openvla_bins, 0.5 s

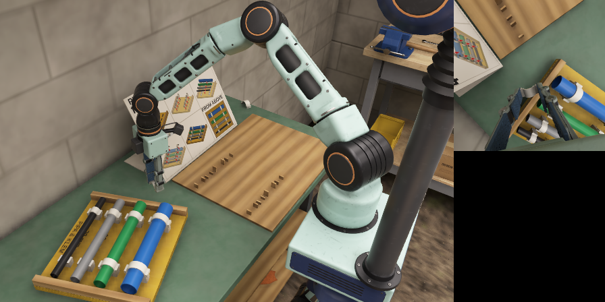R -213 87 1262, -2 79 61, 60 50 -63, 38. Base. Camera 943, 2 -79 -61

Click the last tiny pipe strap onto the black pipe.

64 170 71 131 84 94 53 128 128 128
